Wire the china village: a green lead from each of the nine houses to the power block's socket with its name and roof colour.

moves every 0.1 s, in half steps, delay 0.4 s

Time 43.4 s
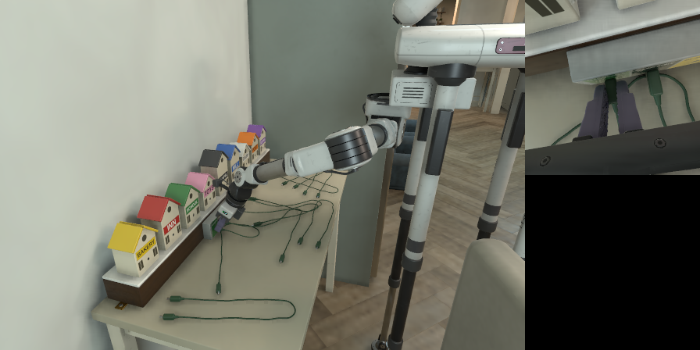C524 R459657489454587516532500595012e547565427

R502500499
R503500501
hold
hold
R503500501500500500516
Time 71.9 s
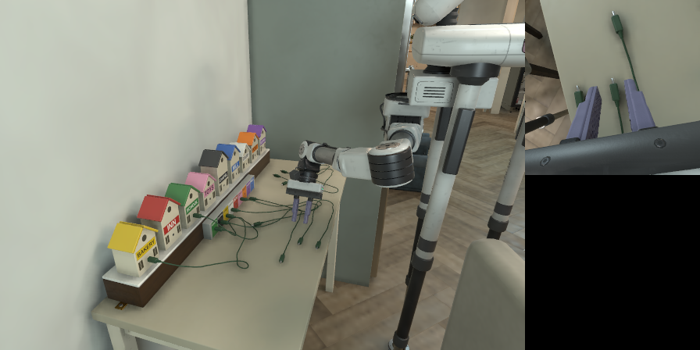C524 R532644476480587454408500539028e576573421

R496504499
hold
hold
hold
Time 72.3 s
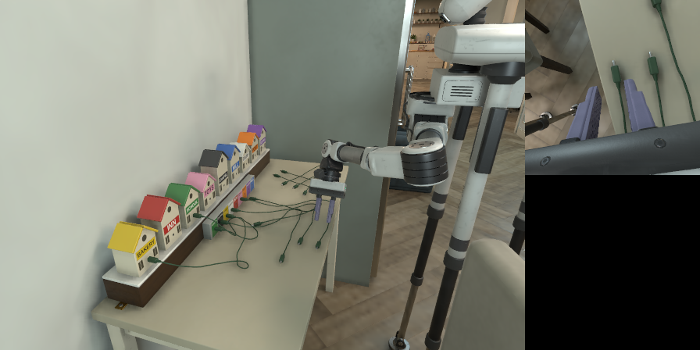C524 R545644476480587454408500539028e589573421

hold
R499504498
R495524493
R493546488
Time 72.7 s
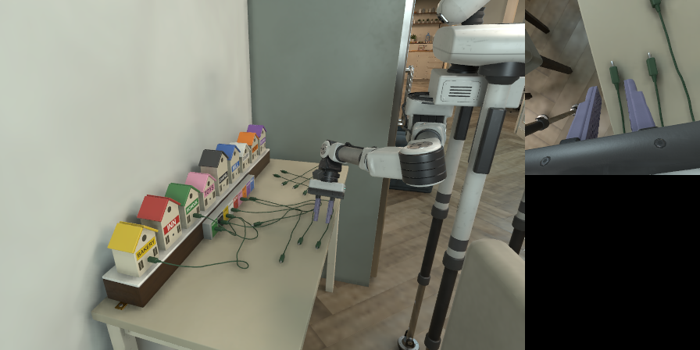C524 R544644476481587454408500539028e589573421

R493552488
R495544491
R499526496
R499508498e498496501
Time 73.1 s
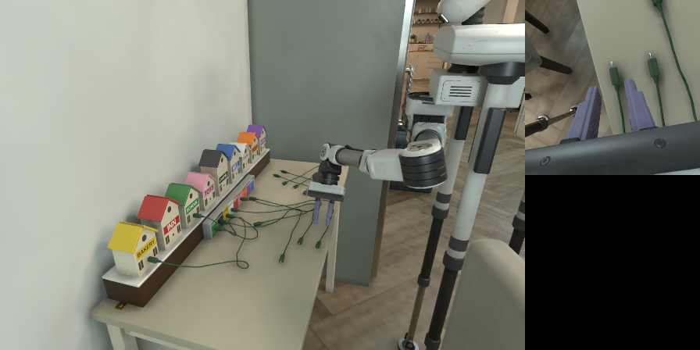C524 R544648475481587454408500539028e589575421

hold
hold
R495512491500502500495
R491524482
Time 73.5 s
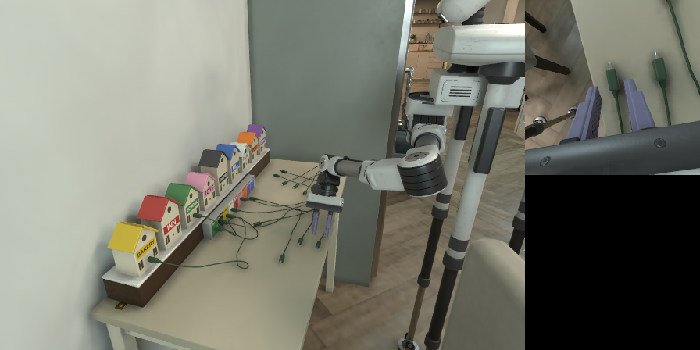C524 R543656473481587454408500539028e589579421

R494528483
R496526489
R498516494
hold
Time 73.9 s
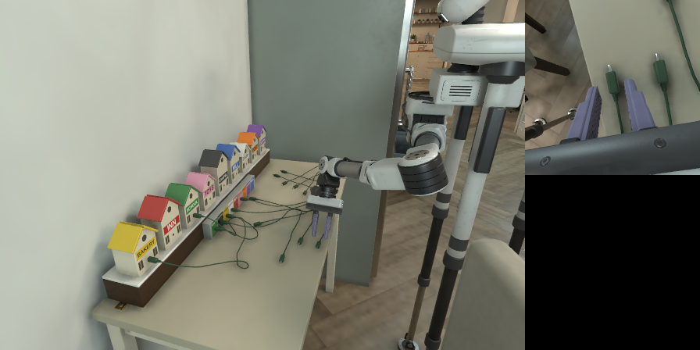C524 R542658471480587454408500540023e590579420

hold
R501500502501500502477
hold
R500500500
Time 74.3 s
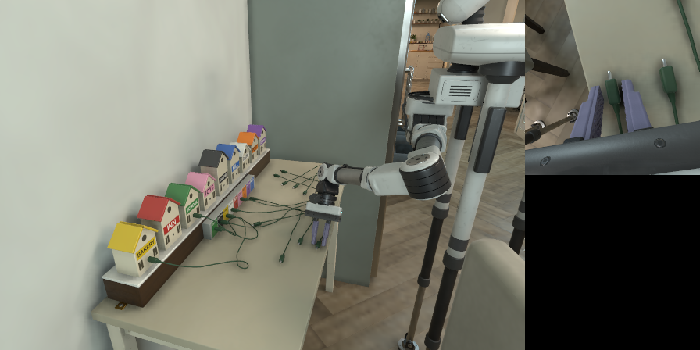C524 R542662470480587454408500540023e591581420

hold
hold
hold
hold
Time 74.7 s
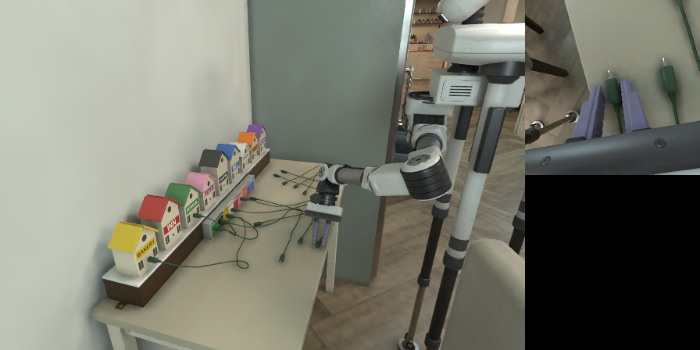C524 R542662470480587454408499540013e591581420

hold
hold
hold
R498498501
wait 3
R496474501499502498500
R492448507499506498500e497466499
R474442528499522498500
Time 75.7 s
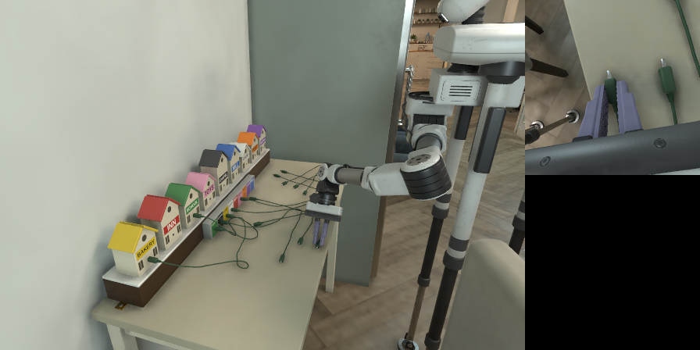C524 R541662470480587454408499540012e591581420

R450452550500538500500
R429470570500554500500e452472526
R416486585500564500500e443476531
R412494591500570500500e445484535
